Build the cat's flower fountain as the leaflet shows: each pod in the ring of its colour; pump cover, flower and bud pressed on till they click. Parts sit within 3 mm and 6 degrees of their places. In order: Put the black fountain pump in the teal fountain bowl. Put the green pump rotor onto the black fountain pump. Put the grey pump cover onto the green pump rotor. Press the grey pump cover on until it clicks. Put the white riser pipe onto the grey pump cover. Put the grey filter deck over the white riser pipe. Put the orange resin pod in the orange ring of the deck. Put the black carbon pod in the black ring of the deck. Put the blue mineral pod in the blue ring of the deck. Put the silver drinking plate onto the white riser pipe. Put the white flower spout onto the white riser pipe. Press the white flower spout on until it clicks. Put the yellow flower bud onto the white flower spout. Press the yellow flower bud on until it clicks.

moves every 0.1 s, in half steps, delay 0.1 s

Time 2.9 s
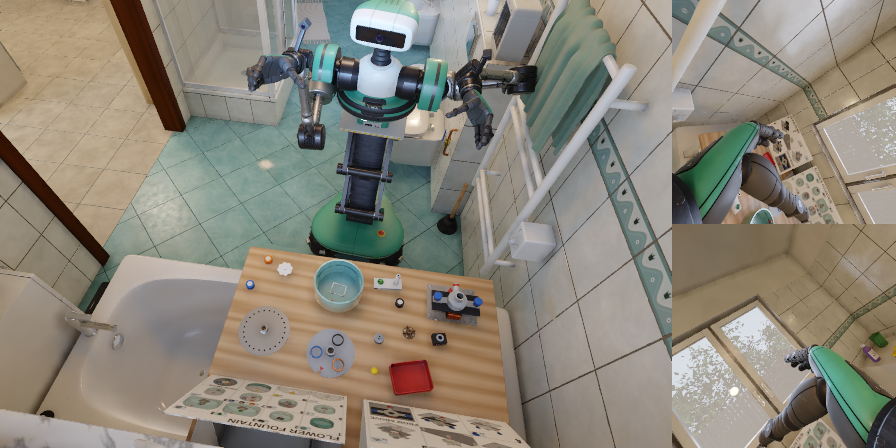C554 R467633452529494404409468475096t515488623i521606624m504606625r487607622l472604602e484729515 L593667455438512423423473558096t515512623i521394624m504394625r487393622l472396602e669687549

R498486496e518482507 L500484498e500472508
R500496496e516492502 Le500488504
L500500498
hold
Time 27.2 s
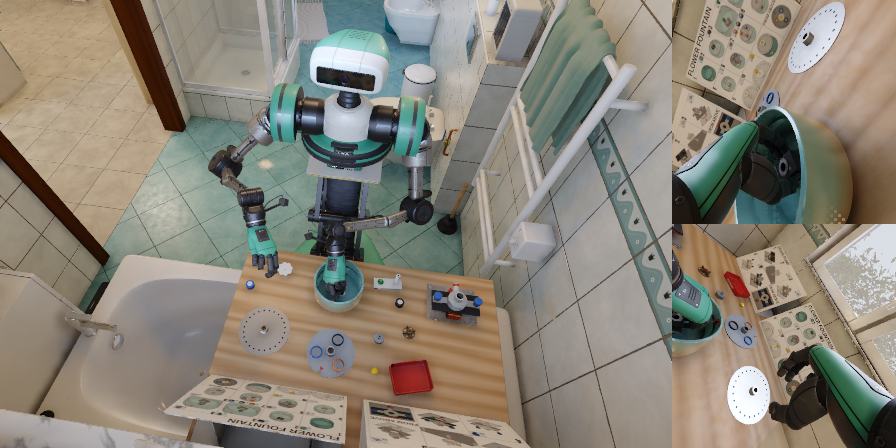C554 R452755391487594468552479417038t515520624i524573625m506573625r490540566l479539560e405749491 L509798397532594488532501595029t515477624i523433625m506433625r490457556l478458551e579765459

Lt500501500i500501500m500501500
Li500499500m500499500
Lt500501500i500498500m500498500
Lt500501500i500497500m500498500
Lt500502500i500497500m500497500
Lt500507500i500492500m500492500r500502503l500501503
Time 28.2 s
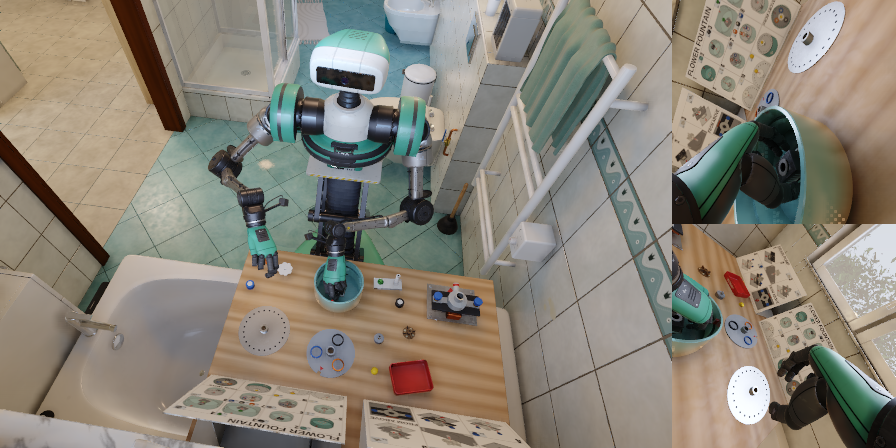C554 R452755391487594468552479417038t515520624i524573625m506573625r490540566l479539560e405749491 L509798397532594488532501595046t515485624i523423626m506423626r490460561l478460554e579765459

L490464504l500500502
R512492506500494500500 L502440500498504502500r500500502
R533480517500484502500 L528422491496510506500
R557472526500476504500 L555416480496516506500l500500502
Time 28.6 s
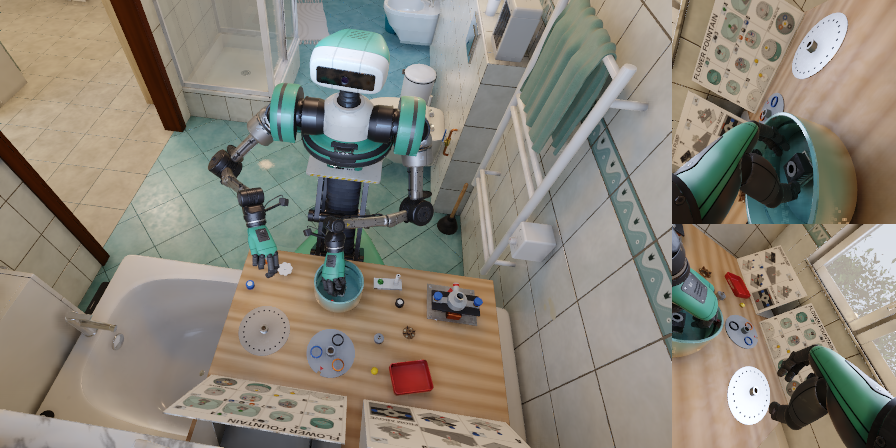C554 R454754392488594468554479419038t515520624i524573625m506573625r490540566l479539560e405748490 L509789397530594487534503594046t515484624i523423626m506423626r490460565l478460558e582763457

R579478530500468506500e515504472 L573418474494518506500
R591486529502464506500 L583424472494518508500
R595492529502462506500 L587432469494518508500l501501501e592462507
R593498529500462506500 L587436467494518506500e592454513
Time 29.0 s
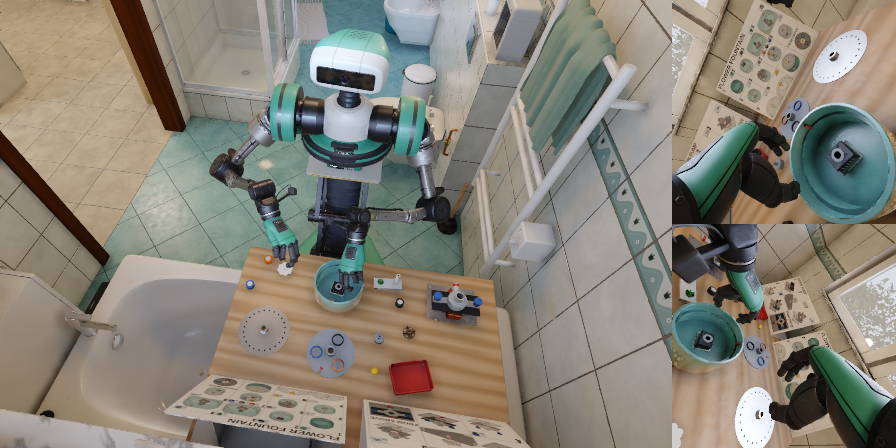C554 R469750398491594466571482432038t515520624i524573625m506573625r490540566l479539560e408749485 L523773393524595480545508589046t515484624i523423626m506423626r490460566l478460559e595759457

R593504527500464506500 L589438467494518506500e591450521
R593506525500464504500 L591442467492518508500
R593510523502462504500 L595448463492518508500
R593514521502462506500 L587462463494516508500
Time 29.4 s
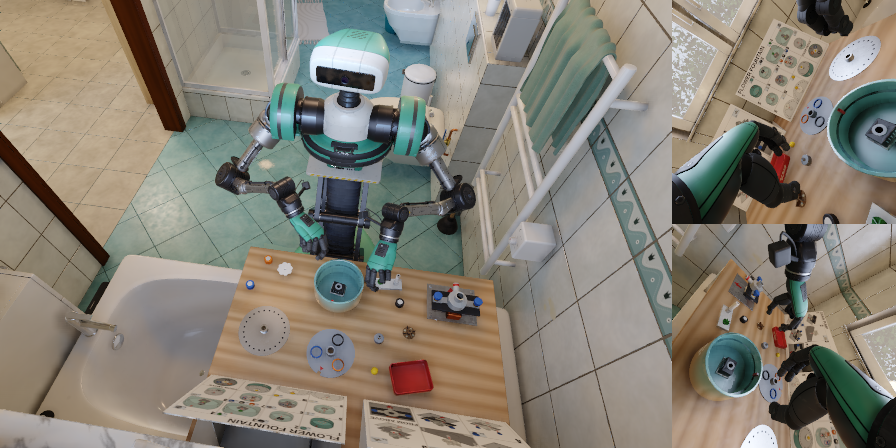C554 R490751404497594465588486454038t515520624i524573625m506573625r490540566l479539560e415750477 L542760386515595472556515581046t515484624i523423626m506423626r490460566l479461560e615748462

R593520521500464506500 L571486464496514506500
R591524519500464504500 L547500475496510504500
R589528517500464504500 L520500487
R586534513500464504500
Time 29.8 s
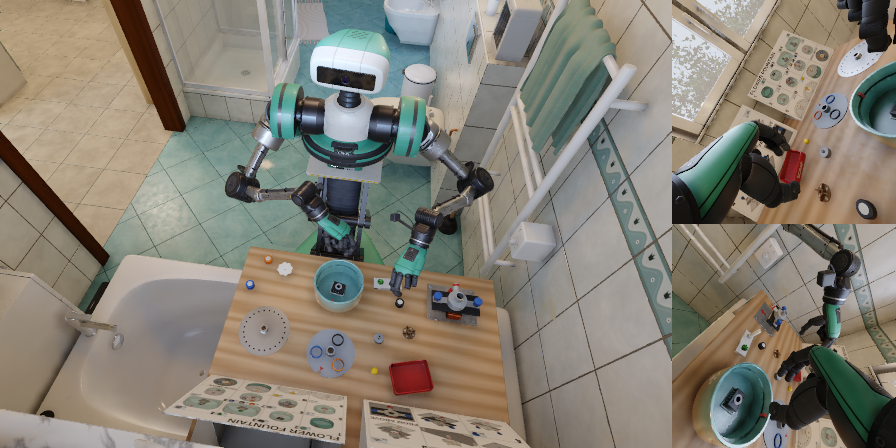C554 R511755408502594465598491480038t515520624i524573625m506573625r490540566l479539560e425752468 L557756378508594467564521574046t515484624i523423626m506423626r490460566l479461560e627739469

R586542511502462504500 L498500500
R584550508502462504500
R580558504500464504500
R572568498500464504500
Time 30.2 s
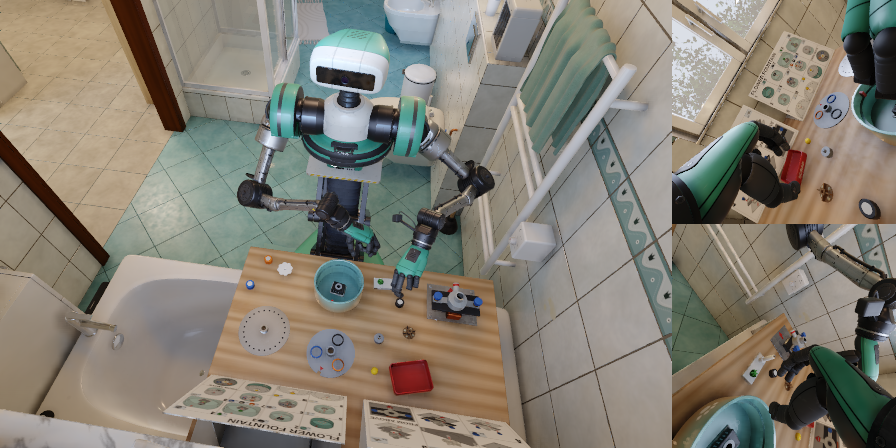C554 R530765411508594468600495508038t515520624i524573625m506573625r490540566l479539560e437752461 L557755378507594467564521574046t515484624i523423626m506423626r490460566l479461560e627738469

R562578492500464504500
R548584485500466504500
R531582481500470504500
R516560484500478502500
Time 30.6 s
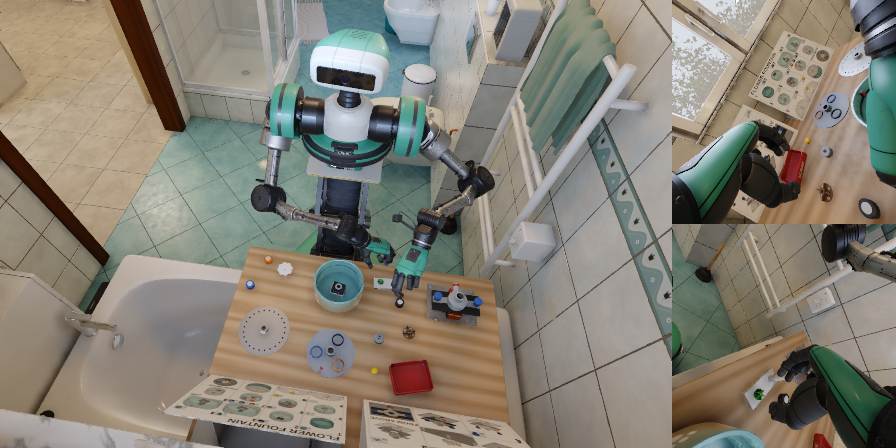C554 R545784409512595471593499537038t515520624i524573625m506573625r490540566l479539560e452752456 L557756378507594467564521574046t515484624i523423626m506423626r490460566l479461560e627738469

R506528492
hold
hold
R498498500500500500500
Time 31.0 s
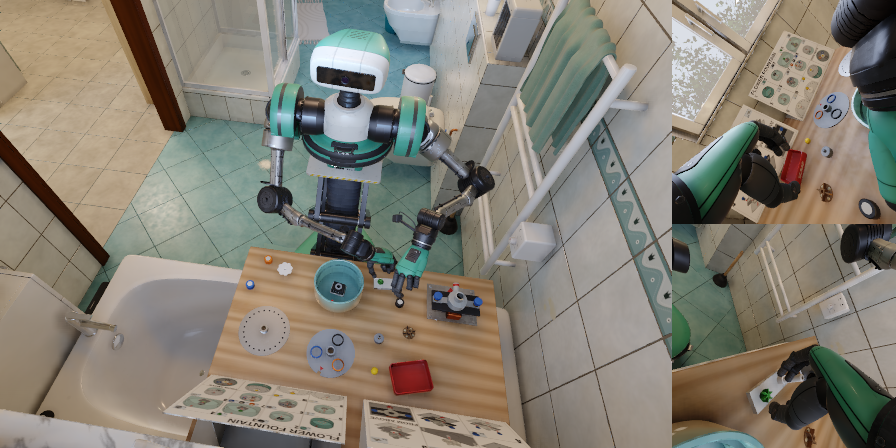C554 R546789408514595472590500544038t515520624i524573625m506573625r490540566l479539560e453752456 L557756378507594467564521574046t515484624i523423626m506423626r490460566l479461560e627738469

hold
R500504498
R502520492506500504500
R504538486512502506500
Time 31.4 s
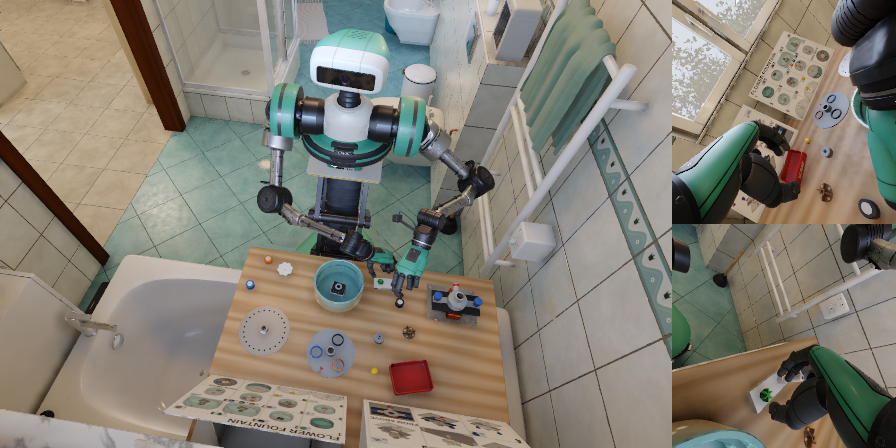C554 R546790407513595473590500544038t515520624i524573625m506573625r490540566l479539560e455752456 L557756378507594467564521574046t515484624i523423626m506423626r490460566l479461560e627738469

R506542486510502504500
R504538490504500502500
R502522494
R500506498
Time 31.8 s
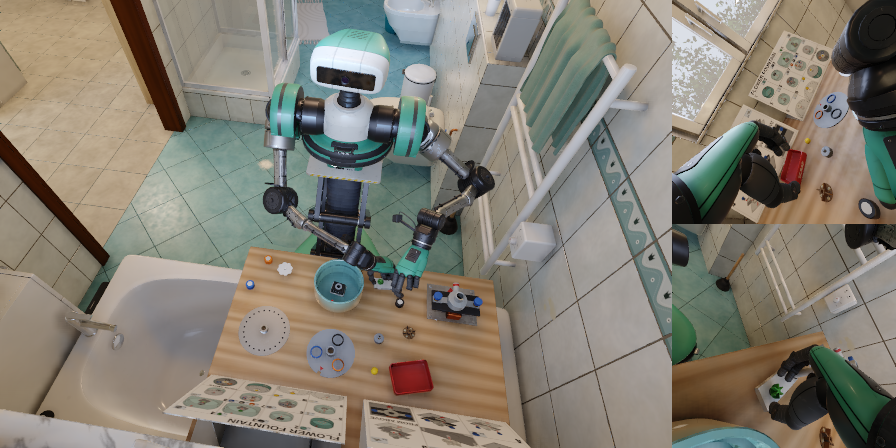C554 R547799405510597479590500543038t515520624i524573625m506573625r490540566l479539560e459751455 L557756378507594467564521574046t515484624i523423626m506423626r490460566l479461560e627738469

hold
hold
R500500500t500503500i500497500m500497500
Rt500505500i500495500m500495500
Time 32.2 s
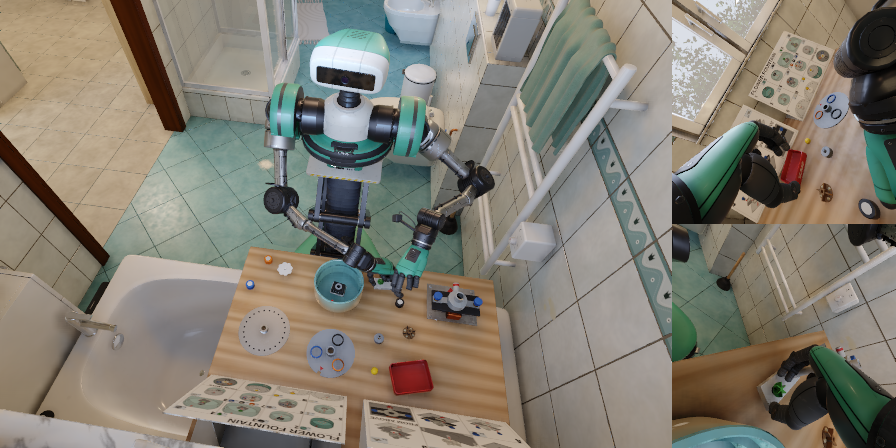C554 R547799405510597478590500543037t515521624i524573625m506573625r490540566l479539560e459752455 L557756378507594467564521574046t515484624i523423626m506423626r490460566l479461560e627738469

Rt500505500i500495500m500495500
Rt500504500i500495500m500495500
Rt500504500i500495500m500495500
Rt500504500i500495500m500495500
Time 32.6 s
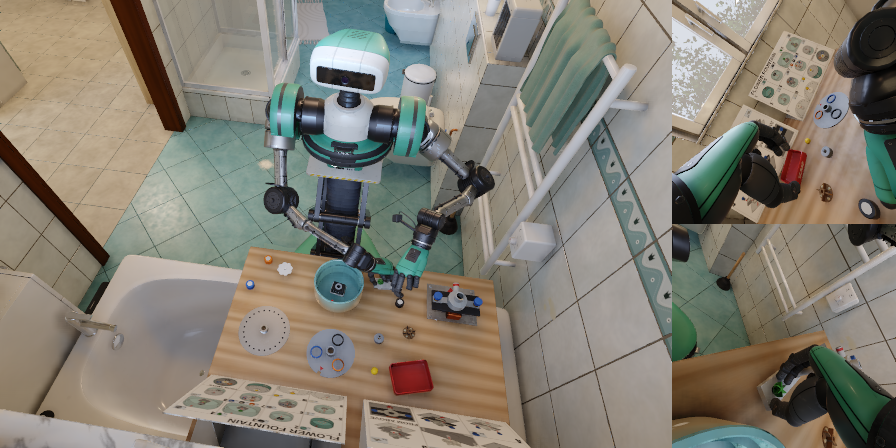C554 R547799405510597478590500543024t515527624i524566625m506566625r490540566l479539560e459752455 L557756378507594467564521574046t515484624i523423626m506423626r490460566l479461560e627738469

Rt500504500i500495500m500495500
Rt500504500i500495500m500495500
Rt500504500i500495500m500495500
Rt500502499i500499499m500499499
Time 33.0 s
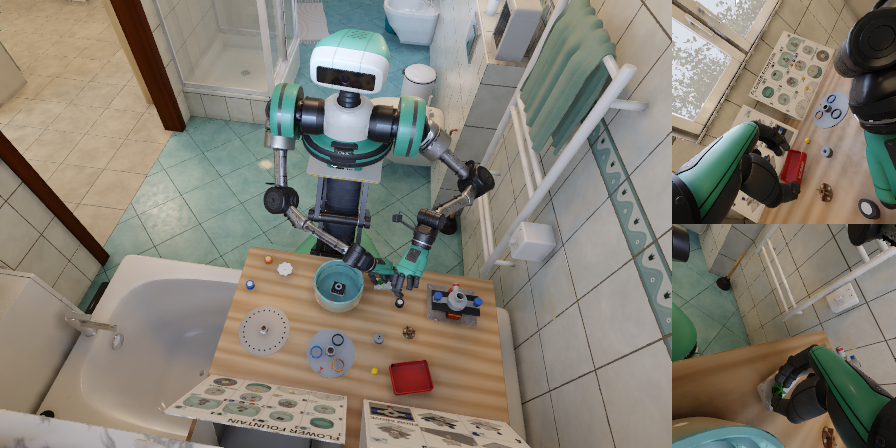C554 R547799405510597478590500543017t515529625i524561626m506562626r490540566l479539560e459752455 L557756378507594467564521574046t515484624i523423626m506423626r490460566l479461560e627738469

Rt501508498i499497499m500497498r500500498l500500499
Rt501514496i499495498m500495497r500500497l500500497
R500496500t501515495i499493498m500494497r500500497
R500476500500502500500i499492498m499493498r500500497l501500497
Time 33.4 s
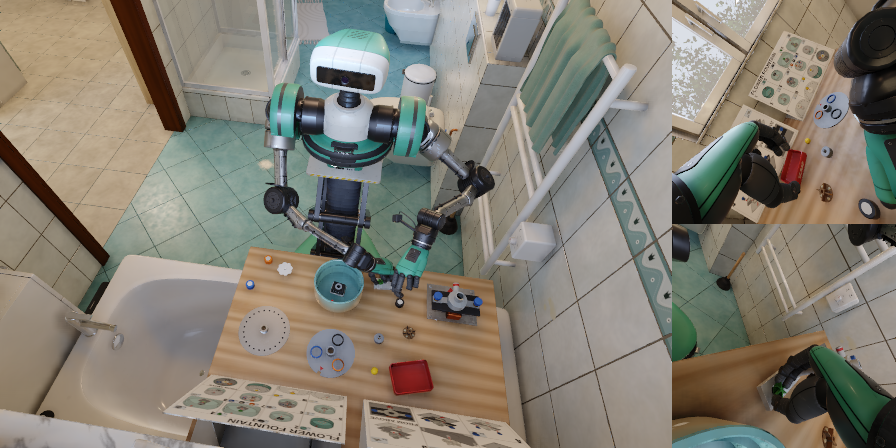C554 R547799405510597478590500543015t515531624i524561625m507561625r490540564l479539557e459752455 L557756378507594467564521574046t515484624i523423626m506423626r490460566l479461560e627738469

R498454500500504500500t501514496m499492497r500500497
R488432498500512500500r500500497l501501498
R474416497500518500500i498492497r500500497l500500498
R452420491500524500500
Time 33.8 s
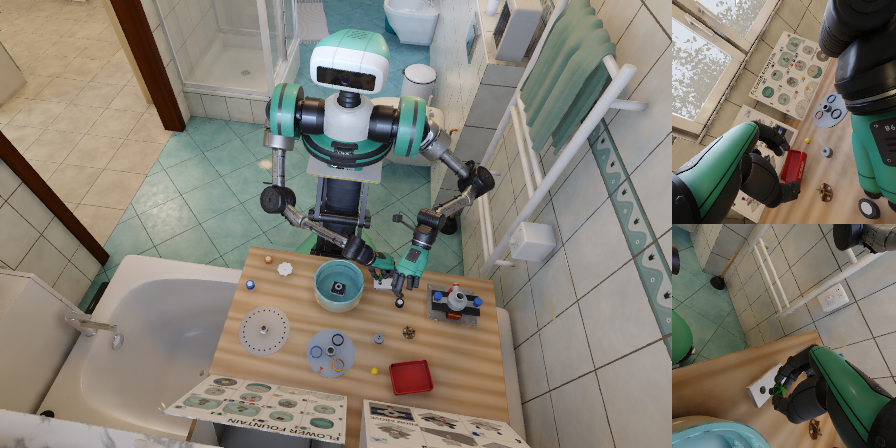C554 R545788404509597477593500537014t515532624i524560626m506560625r491540561l479540555e456750454 L557756378507594467564521574046t515484624i523423626m506423626r490460566l479461560e627738469

R434434488500526500500r500501497l500500498
R418456484502528500500
R409478483502530502500
R407504483500530502500t502514496r499501499l500501499
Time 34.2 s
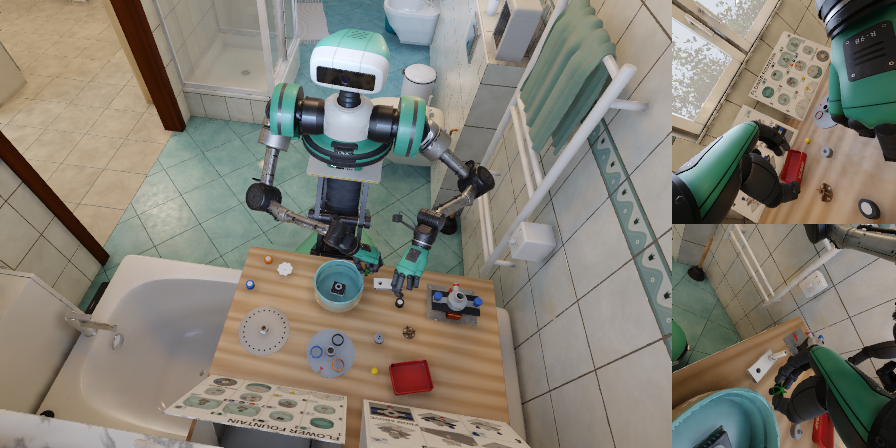C554 R530775401505597476598500518014t515531624i524560625m506560625r491541558l479540553e444749455 L557756378507594467564521574046t515484624i523423626m506423626r490460566l479461560e627738469

R412522485500528500500
R428536486500524500500
R448546490500520500500m500494498r500501499l500501499
R472548493500514500500
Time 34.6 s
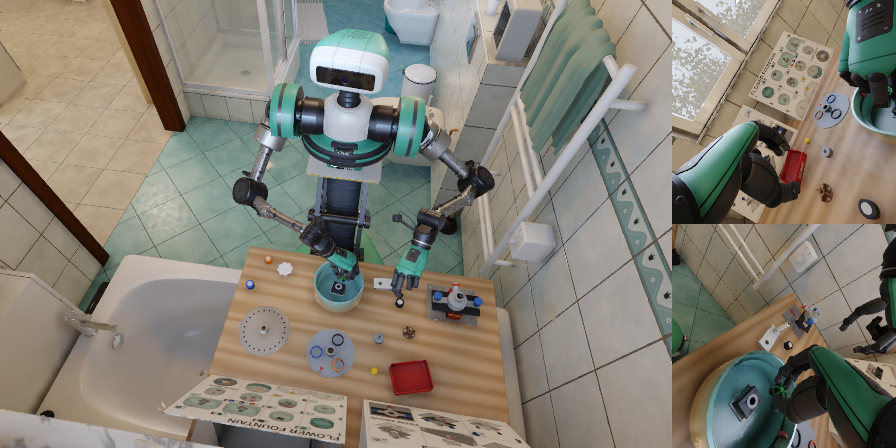C554 R512781398500597476600500498014t515531624i524560625m506560625r490541557l479541552e431751463 L557756378507594467564521574046t515484624i523423626m506423626r490460566l479461560e627738469

R488542496500508502500
R498524500500504502500
R500508502
hold
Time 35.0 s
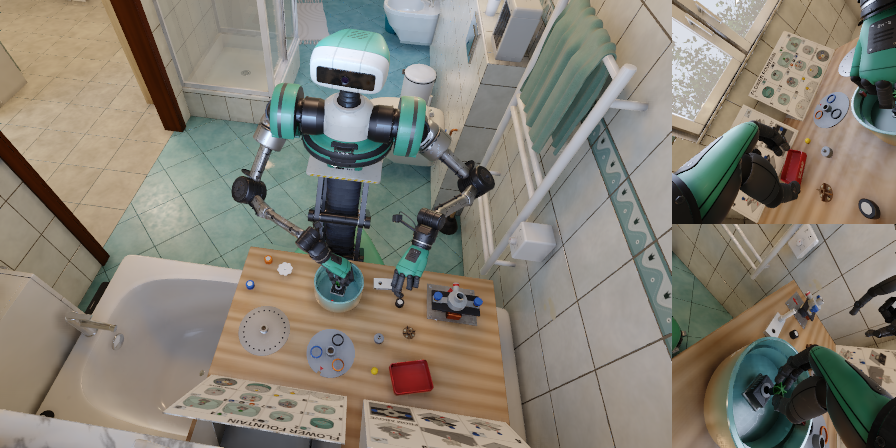C554 R509788397498597476600500492014t515531624i524560625m506560625r490542556l478542551e429754467 L557756378507594467564521574046t515484624i523423626m506423626r490460566l479461560e627738469

hold
R500504500502500500500
R502508500504500500500
R502512502
R502514502
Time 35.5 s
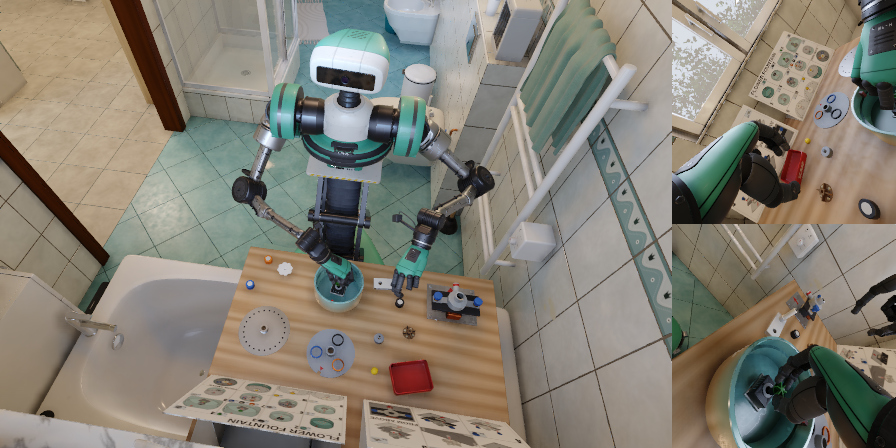C554 R509789397498597477600501492014t515531624i524560625m506560625r490542556l478542551e430754467 L557756378507594467564521574046t515484624i523423626m506423626r490460566l479461560e627738469

hold
R500502500
hold
hold
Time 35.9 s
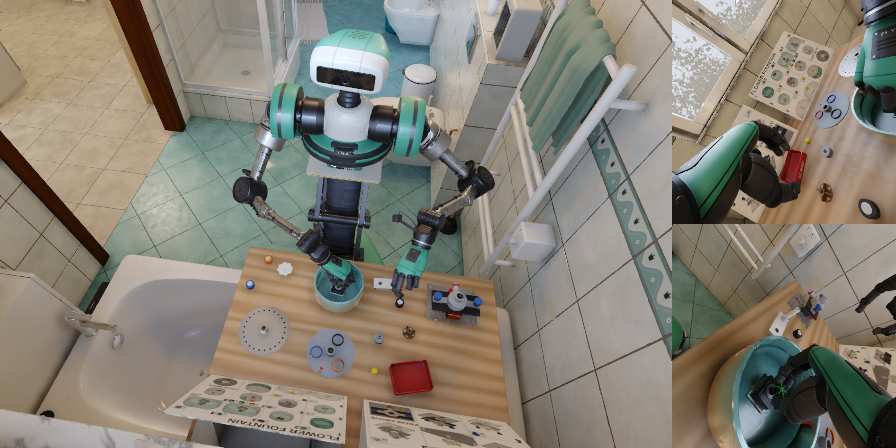C554 R510791398498597478600501492014t515531624i524560625m506560625r490542556l478542551e430754467 L557756378507594467564521574046t515484624i523423626m506423626r490460566l479461560e627738469

R500504500
R500510500
R500514500
R500514500
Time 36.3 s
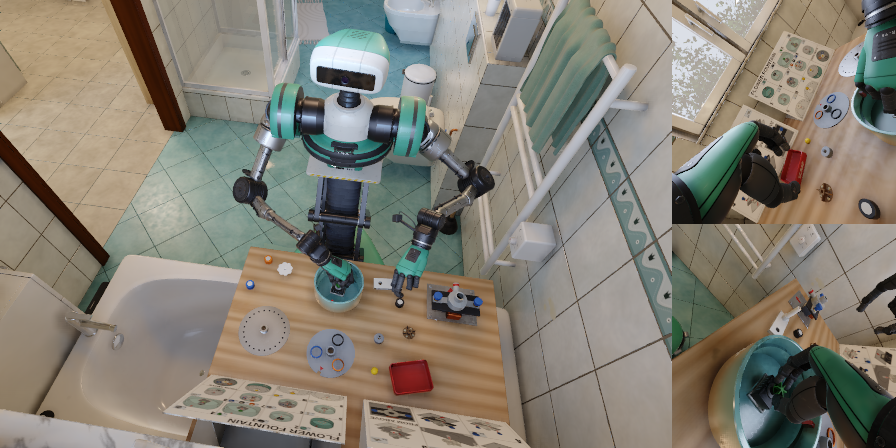C554 R510792397498597478600501492014t515531624i524560625m506560625r490542556l478542551e430755467 L557756378507594467564521574046t515484624i523423626m506423626r490460566l479461560e627738469

R500508500500500498500
hold
hold
hold
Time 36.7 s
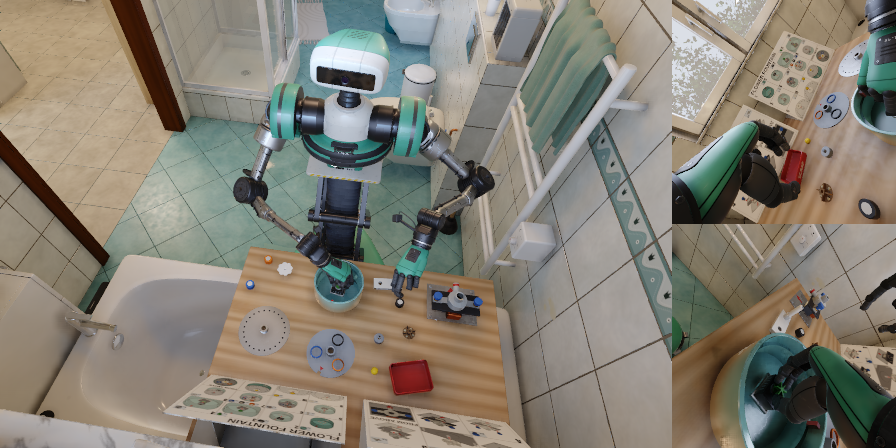C554 R510794397499597478600500492014t515531624i524560625m506560625r490542556l478542551e430755468 L557756378507594467564521574046t515484624i523423626m506423626r490460566l479461560e627738469

Rt501507499i499496499m500497499
Rt499500500i500499500m500499500
Rt500499500i500501500m500501500
Rt500499500i500502500m500502500
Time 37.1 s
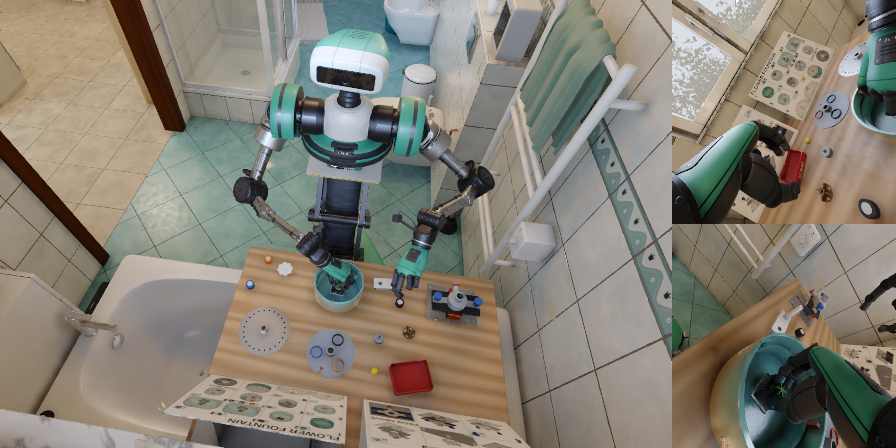C554 R510794397499597478600500492016t514530625i524561626m506561626r490542556l478542551e430755468 L557756378507594467564521574046t515484624i523423626m506423626r490460566l479461560e627738469

Rt500499500i500503500m500503500
Rt500498500i500503500m500503500
Rt501493500i500507500m500508500r500500503l500499501
Rt501495500r500499504l501498505
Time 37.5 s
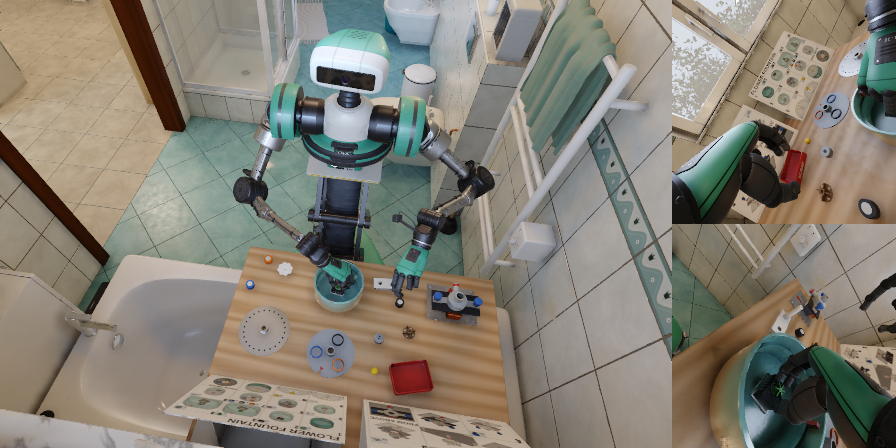C554 R510794397499597478600500492024t515526625i524566626m506566626r490542557l478541551e430755468 L557756378507594467564521574046t515484624i523423626m506423626r490460566l479461560e627738469

Ri500505500r500497505l500499504
Rr500499505l500499503
Rr500500504l500500502
Rr500501503
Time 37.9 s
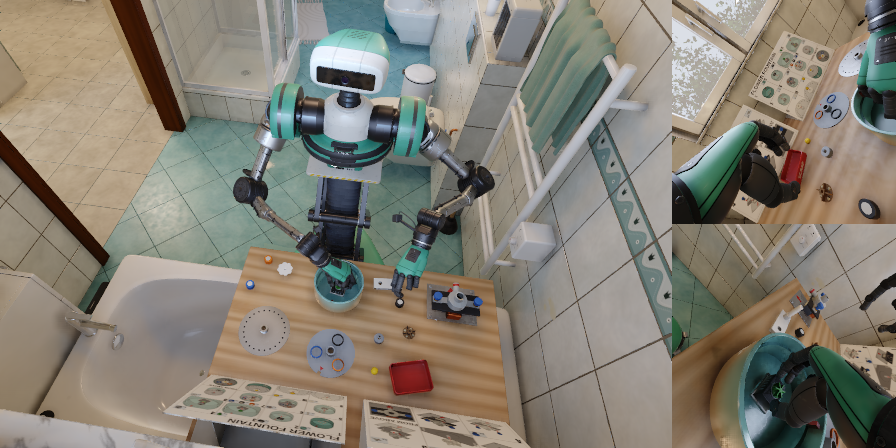C554 R510794397499597478600500492032t515524625i524570626m506571626r490540563l478540556e430755468 L557756378507594467564521574046t515484624i523423626m506423626r490460566l479461560e627738469

R498488504r500500502l500500502 L494506496500504498500
R498466508500504500500r500500502 L480518487502510494500
R486448508498514498500l500500502 L467536473506518492500
R464440507496528494500 L461558461506524490500
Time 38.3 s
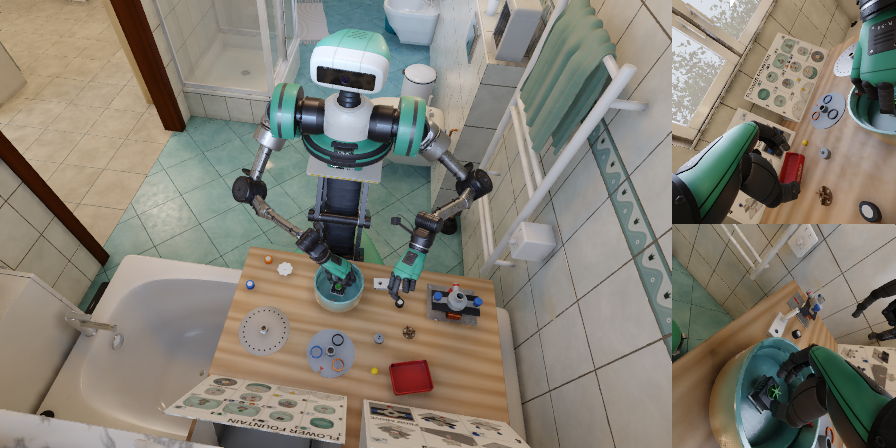C554 R509787399498597477599499487032t515523625i524571626m506571626r490540566l478540558e428754468 L553760375508595469570517570046t515484624i523423626m506423626r490460566l479461560e623741465

R444444504494536492500l501500501 L459574455506526488500
R432452496494536492500 L459580455506526488500
R426464492494536494500 L463582457504524490500
R422476490494536494500 L467584459504524490500
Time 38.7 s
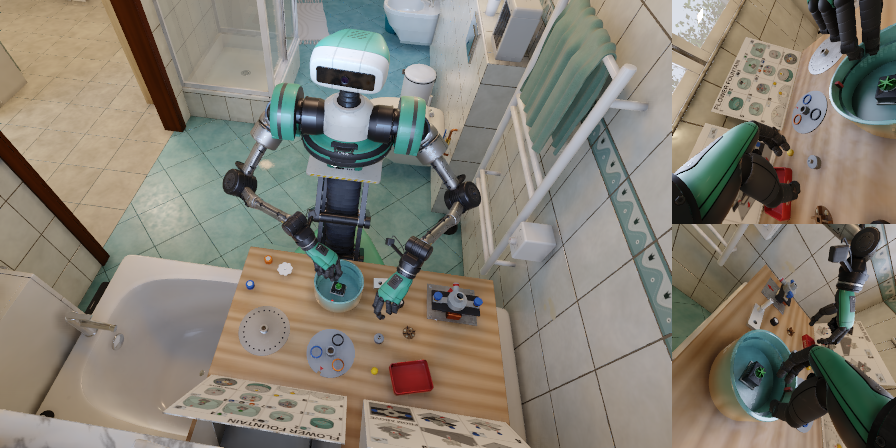C554 R496777398497596473593493465032t515523625i524571626m506571626r490541566l479540559e420753474 L546775366511595471582508557046t515484624i523423626m506423626r490460566l479461560e615745457

R422484486494536492500 L475578463504524490500
R419490482494538492500 L483564470504518492500
R419500480494538494500 L491544480502512496500
R421512478494536494500 L498520492
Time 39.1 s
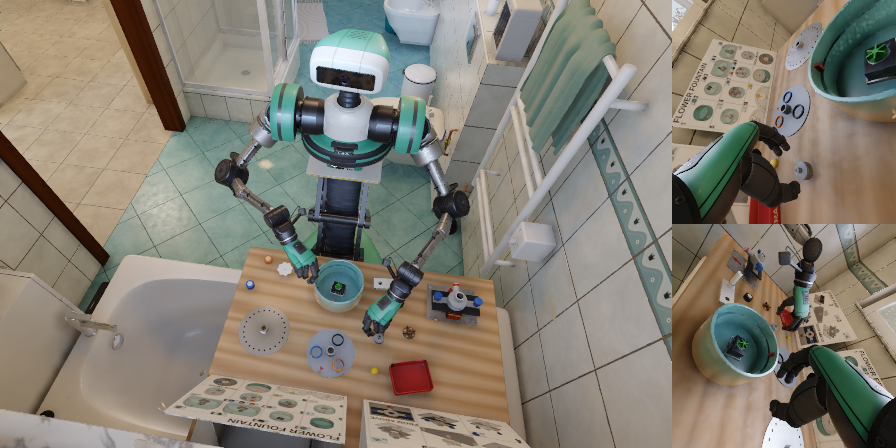C554 R479774394495595470579485440032t515523625i524571626m506571626r490541566l479540559e412752484 L541790359513595473590500544046t515484624i523423626m506423626r490460566l479461560e605748450

R435524478494534494500
R455536479494530496500
R476532485496520498500
R492516492498508500500
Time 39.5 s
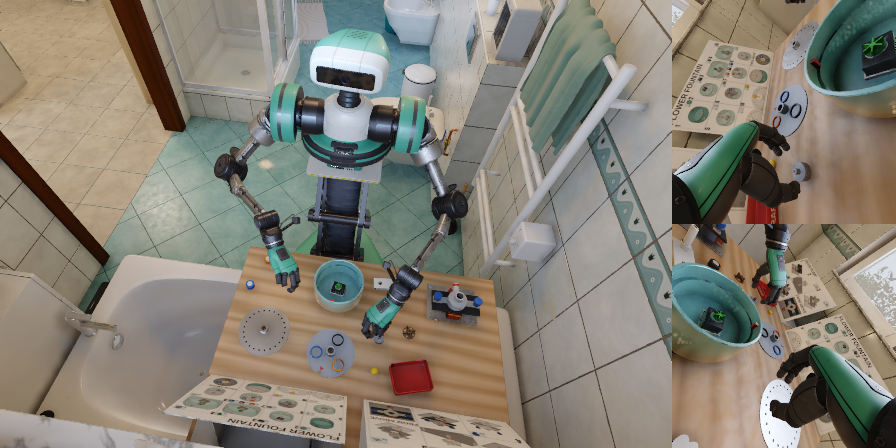C554 R466780390491594468562480424032t515523625i524570626m506571626r490541566l479540559e409753492 L541791358513595472590501543046t515484624i523423626m506423626r490460566l479461560e603748450

R498504498498502500500
hold
hold
hold
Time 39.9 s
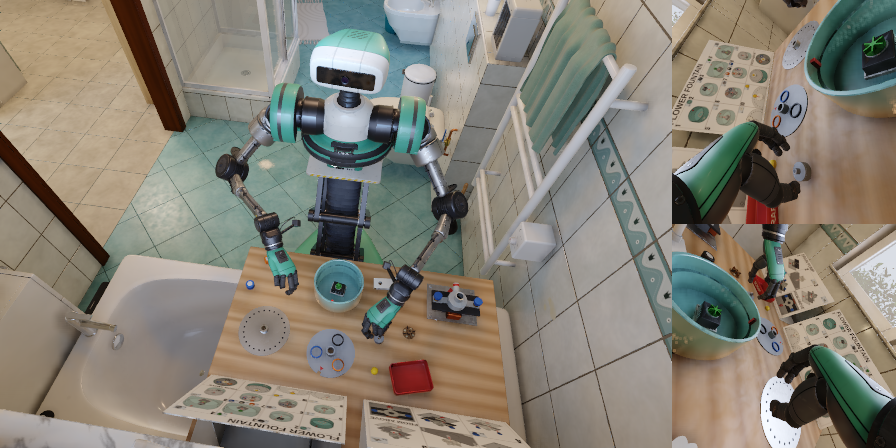C554 R465781389491594467561479423032t515523625i524571626m506571626r490541566l479540559e410754493 L541791358512595472590501543046t515484624i523423626m506423626r490460566l479461560e603748450

L502510494506500502500
L506520488510500504500
L504526486508500504500
L504530488506498502500
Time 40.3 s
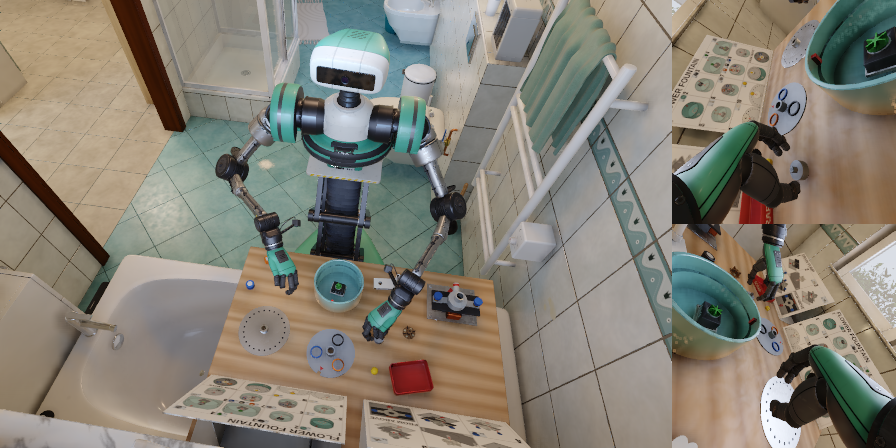C554 R466781389491594467561479423032t515523625i524571626m506571626r490541566l479540559e410754493 L542794356511597477590500543046t515484624i523423626m506423626r490460566l479461560e602748448

L504532492
L504530494500500500500
L502518498
L500506500
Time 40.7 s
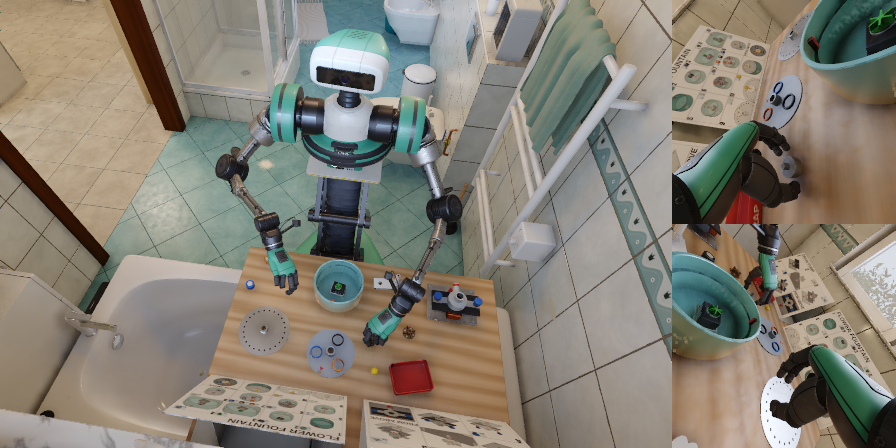C554 R466781389491594467561479423032t515523625i524571626m506571626r490541566l479540559e410754493 L543801355511597479590500544046t515484624i523423626m506423626r490460566l479461560e598749447

hold
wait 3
Lt500495500i500506500m500505500
hold
Lt500495500i500506500m501506500
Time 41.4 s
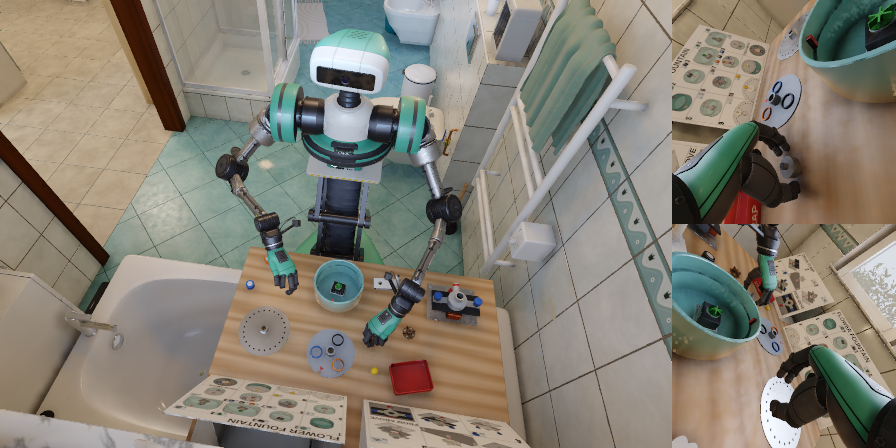C554 R466781389491594467561479423032t515523625i524571626m506571626r490541566l479540559e410754493 L542801355510597478590500544044t515483624i523424626m506424626r490460566l479461560e598749447

Lt500496500i500506500m501506500
Lt500496500i500506500m500506500
Lt500496500i500506500m500506500
Lt500495500i500506500m500506500
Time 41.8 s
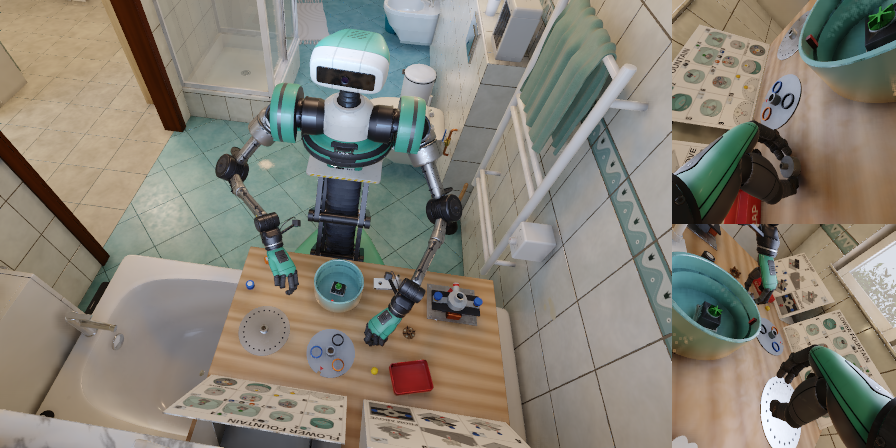C554 R466781389491594467561479423032t515523625i524571626m506571626r490541566l479540559e410754493 L542801355511597478590500544030t515477625i523433626m507432626r490460566l479461560e598749447

Lt500498499i500502499m500501499
Lt501490498i499505498m500504498r500500499l500499499
Lt502481495i499508497m499507496r500500497l501500497
Lt502477493i499511497m499510496l501500497
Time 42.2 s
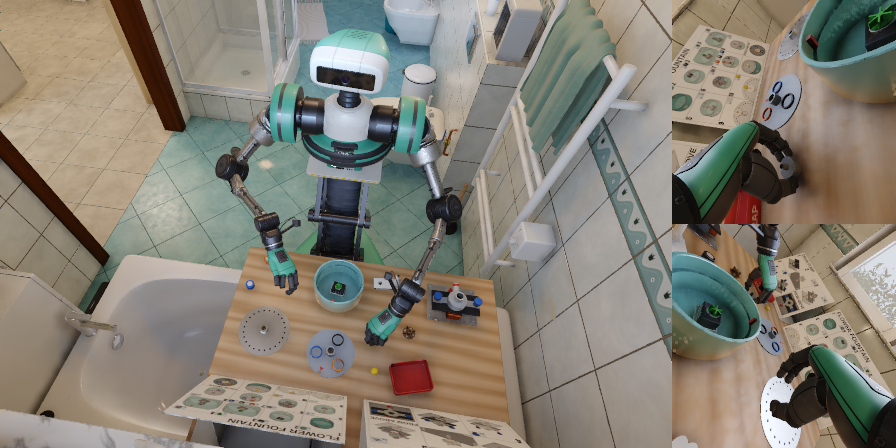C554 R466781389491594467561479423032t515523625i524571626m506571626r490541566l479540559e410754493 L542801355511597478590500544026t515476624i524435625m507435625r490460565l479461559e598749447

Lt502478494r500500497l501500497
L498486502i498512496r500500497l501500497
L496462504500502500500t501480494m500510496
L488440516r500500497l500500498
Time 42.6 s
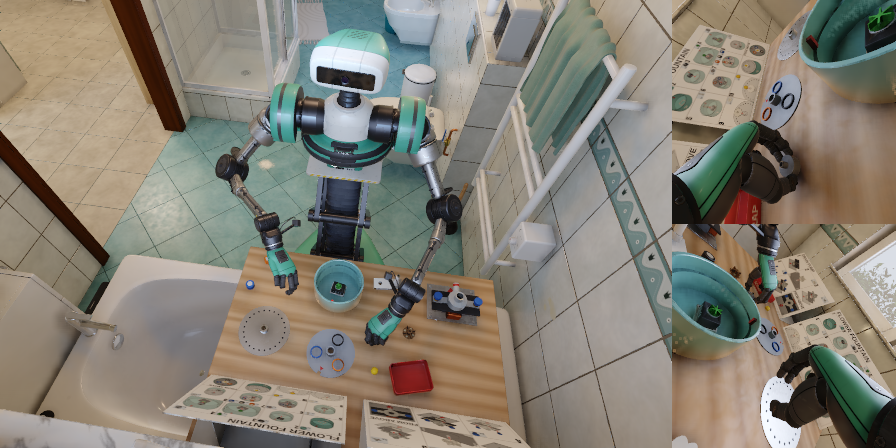C554 R466781389491594467561479423032t515523625i524571626m506571626r490541566l479540559e410754493 L542800355510597479590500544024t516474624i525435625m506435625r490460562l479461556e599749447

L475428535500504500500
L463428549500504500500r500499497l500500498
L456438561500504500500
L448450570502506500500
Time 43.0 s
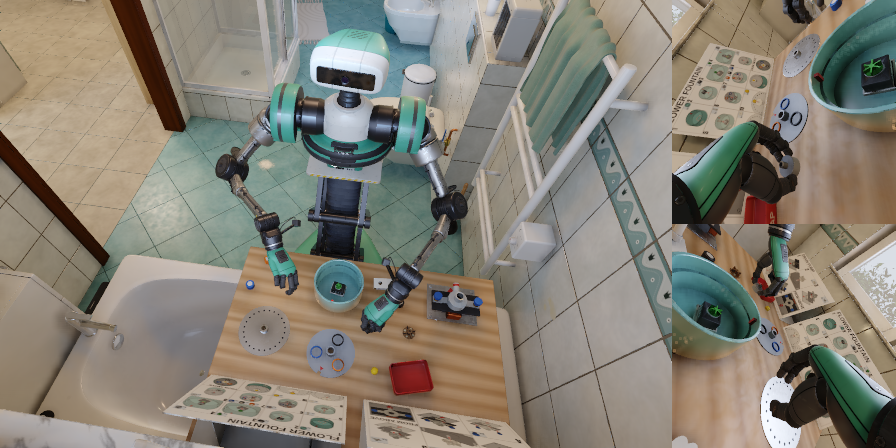C554 R466781389491594467561479423032t515523625i524571626m506571626r490541566l479540559e410754493 L536784363510597478591500541024t515474624i524436625m506435625r490460558l479461553e604747449

L446460574502508500500r500499499l500499499
L442470574502506500500
L440480578502506500500
L440492580500506500500m500510497r499499499l500499499
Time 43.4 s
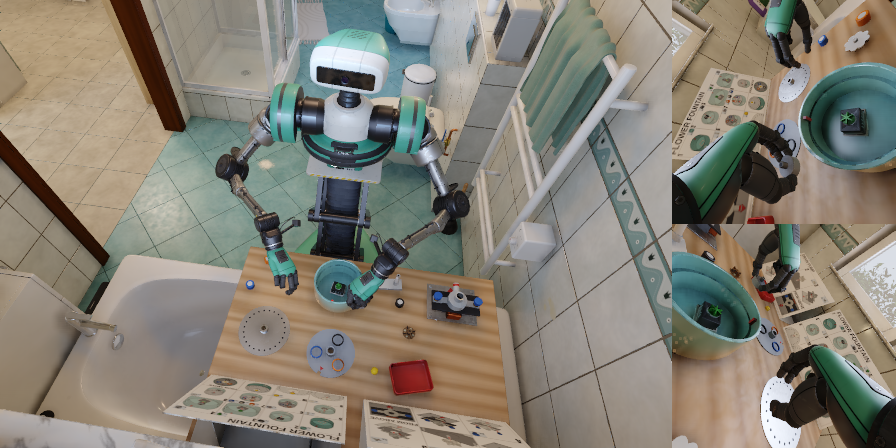C554 R466781389491594467561479423032t515523625i524571626m506571626r490541566l479540559e410754493 L525777377509597478593500537024t515474624i524436625m506435625r490459557l479460552e604748450

L442506578500506500500
L450522567502506500500
L462540553502506500500
L475546535
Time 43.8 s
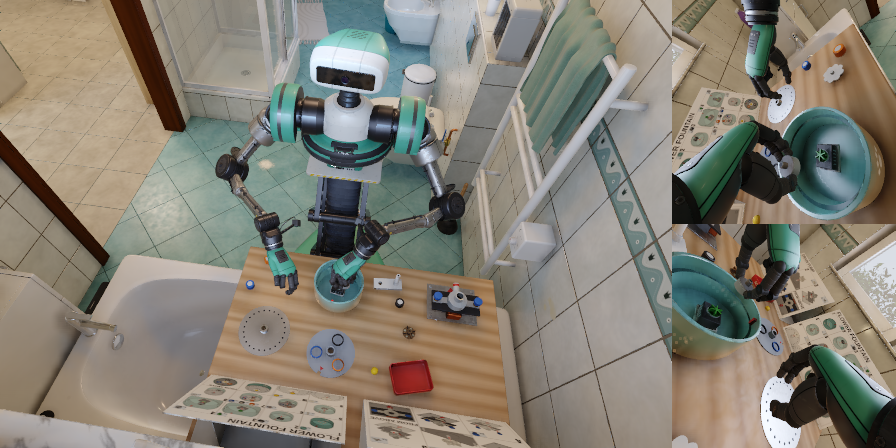C554 R466781389491594467561479423032t515523625i524571626m506571626r490541566l479540559e410754493 L512779395508597477595500533024t515474624i524436625m506435625r490458556l478459551e601753454

L488546516500502500500
L496534506
hold
L500502500
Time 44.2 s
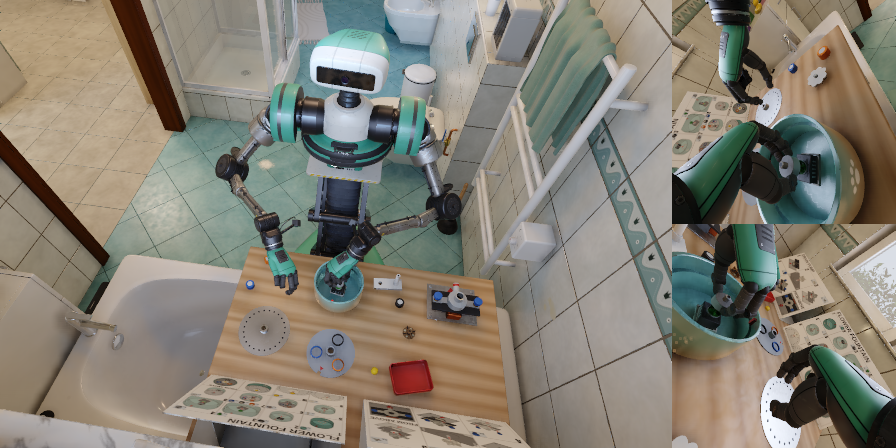C554 R466781389491594467561479423032t515523625i524571626m506571626r490541566l479540559e410754493 L510788398508597477595499531024t515474624i524436625m506435625r490458556l478459551e601755456

L500500500
hold
L500502500500500502500
L500506500
L502510500502500502500
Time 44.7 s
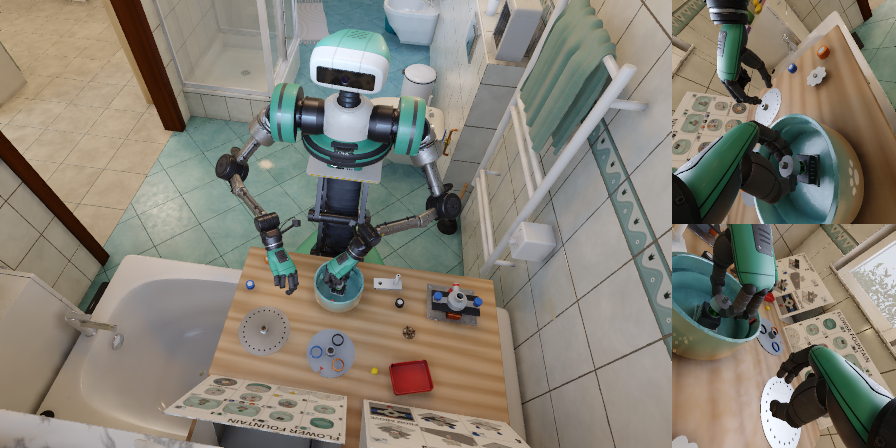C554 R466781389491594467561479423032t515523625i524571626m506571626r490541566l479540559e410754493 L509788398507597477595500531024t515474624i524436625m506435625r490458556l478459551e601755456

L502510500
L500510500
L500512500
L500510500
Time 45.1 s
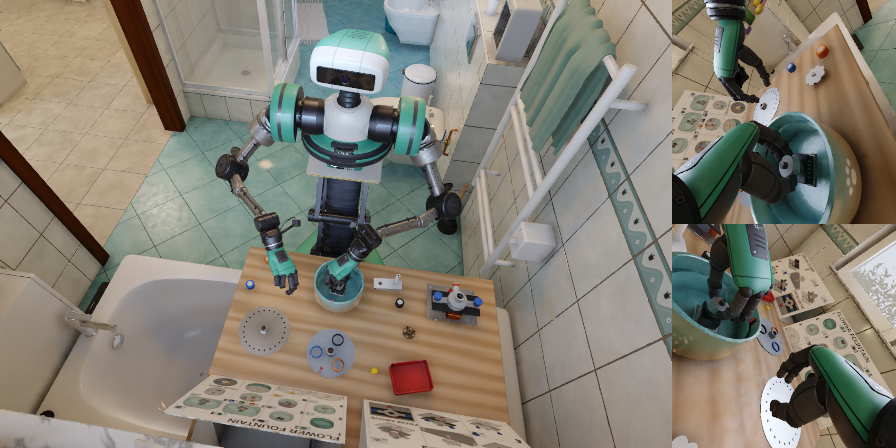C554 R466781389491594467561479423032t515523625i524571626m506571626r490541566l479540559e410754493 L510790398507597478595501531024t515474624i524436625m506435625r490458556l478459551e601756457

hold
hold
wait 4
L498498502
Lt503479494m500510496r500499499l500499500
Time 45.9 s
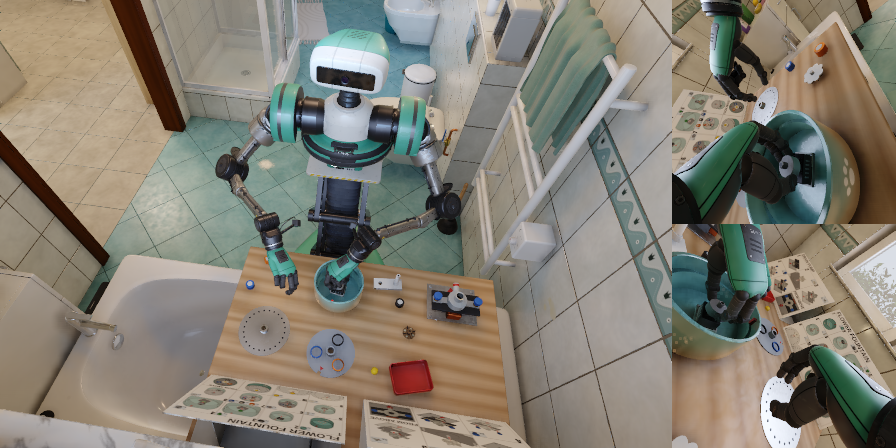C554 R466781389491594467561479423032t515523625i524571626m506571626r490541566l479540559e410754493 L510792398507597478595501531024t515474624i524436625m506435625r490458556l478459551e601756457

hold
hold
L500500500500500502500
L500502500
